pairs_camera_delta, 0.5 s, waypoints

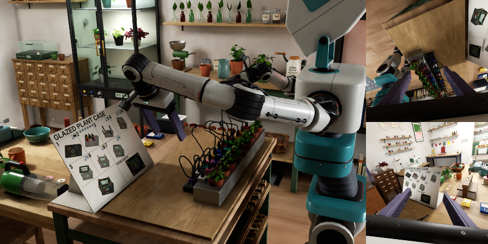R 97 -125 1592, -93 34 -14, -15 -1 99, 90. L -45 33 1196, 31 69 65, -80 -18 57, 90. Base. Camera 721, -3 -94 -33

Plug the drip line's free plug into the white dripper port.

done
